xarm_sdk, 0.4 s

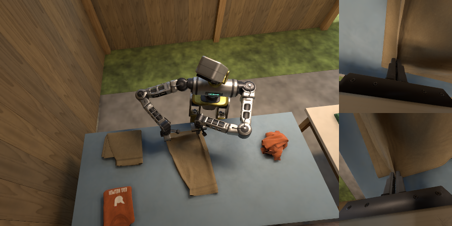R 344 -305 28, 0 0 -100, 97 26 0, 5. L 270 -80 30, 0 0 -100, 29 -96 0, 2. Base. Camera 943 -115 1426, -50 -13 -85, -14 99 -6
right.set_servo_cartesian([344.1, -304.7, 27.6, -179.8, -0.3, 105.1])
right.set_gripper_position(37)
left.set_servo_cartesian([270.3, -80.4, 29.7, 179.7, -0.1, 16.8])
left.set_gripper_position(19)
base.move(0.0, 0.0, 0.0)

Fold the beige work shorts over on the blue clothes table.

right.set_servo_cartesian([332.4, -298.8, 23.9, -179.8, -0.4, 103.7])
right.set_gripper_position(51)
left.set_servo_cartesian([263.9, -72.0, 27.2, 180.1, -0.1, 15.4])
left.set_gripper_position(32)
base.move(-0.1, 0.0, 0.0)
